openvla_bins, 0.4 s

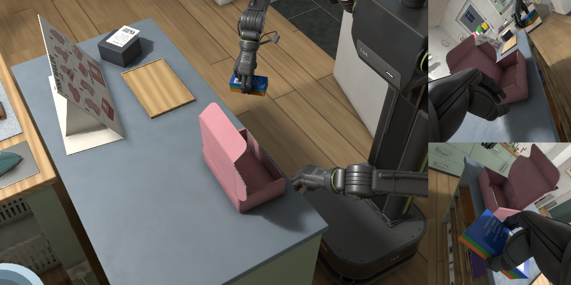R 114 -187 1645, 5 66 75, -29 73 -62, 47, tips 12 9 105, 20 69 105, 5 69 105, -9 35 47, -18 35 43. L 247 116 1363, -16 52 84, 78 58 -22, 9, tips 13 -29 104, 18 -51 105, 3 -51 105, -10 -52 102, -23 -54 92. Base. Camera 2089, -5 -66 -75

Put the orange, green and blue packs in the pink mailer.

128 184 78 131 163 167 102 128 128 128 128 128 128 128 128 128 128 128 128 128 128 128 103 141 119 151 108 149 39 128 133 129 128 125 129 128 126 129 128 128 128 128 128 128 128 128 128
